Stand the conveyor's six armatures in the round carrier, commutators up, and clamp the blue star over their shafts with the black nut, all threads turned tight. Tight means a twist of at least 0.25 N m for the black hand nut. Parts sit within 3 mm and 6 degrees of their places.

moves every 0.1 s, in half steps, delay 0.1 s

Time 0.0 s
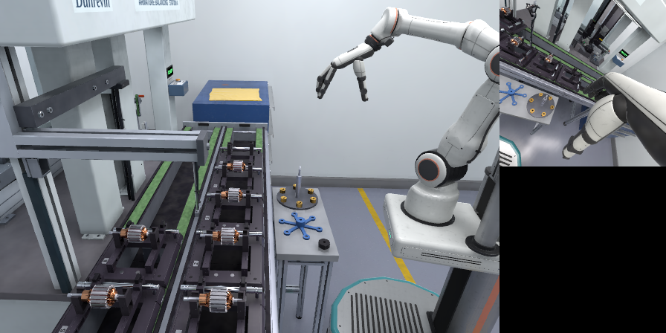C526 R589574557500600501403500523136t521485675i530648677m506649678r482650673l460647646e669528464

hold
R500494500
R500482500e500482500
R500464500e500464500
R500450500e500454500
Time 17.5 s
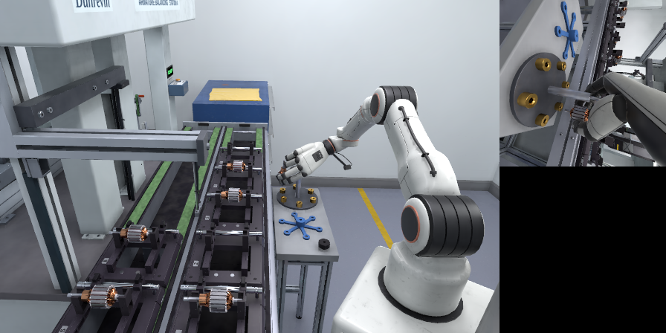C526 R539655544430558541450500414038t522538676i533597678m508597677r486560580l469560572e597556461

Rm500484495r500501499
hold
hold
hold
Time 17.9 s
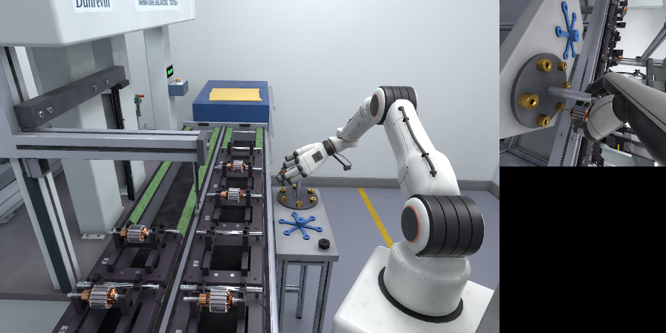C526 R539655544430558541450500414038t522538676i533597678m509598678r486561579l469560572e597556461

hold
R497496495
hold
hold
hold
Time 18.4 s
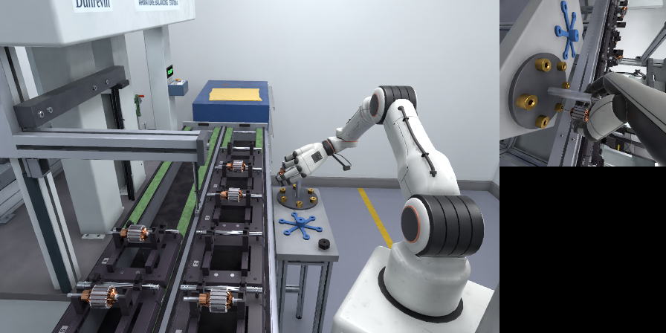C526 R538655544430559541450500414038t522538676i533597678m509598678r486561579l469560572e597556461

R506502494
R508506491
R507510492
R502508496
R501510497502500499500t501532489
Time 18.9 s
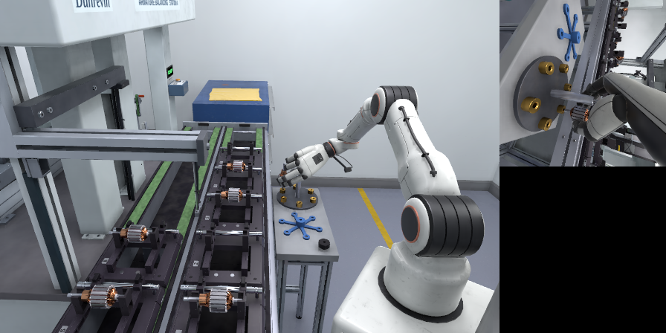C526 R540657543430558541450500414038t522538676i533597678m509598678r486561579l469560572e598557462

R501510497
R501512497
R501512497
hold
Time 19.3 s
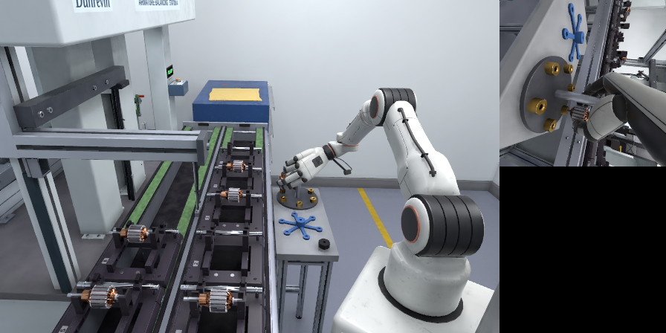C526 R539661543430559541450500414038t522538676i533597678m509598678r486561579l469560572e598558462

hold
R502496496
hold
R501498497t500524493i499487497m499488496
Rt500508498i500496499m500496499
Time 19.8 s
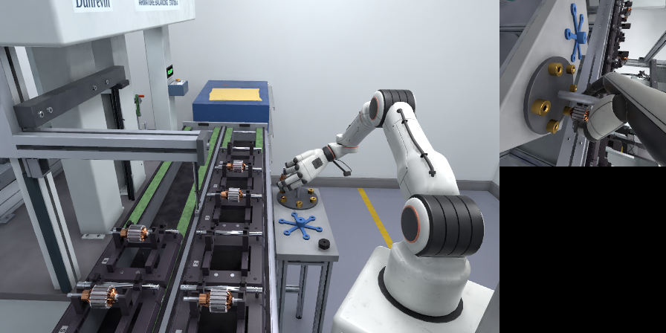C526 R539661543430559541450500414038t522538676i533597678m509598678r486561579l469560572e598559462

Rt500499500i500501500m500501500
Rt500499500
Rt500499500i500502500m500502500
Rt500498500i500502500m500502500
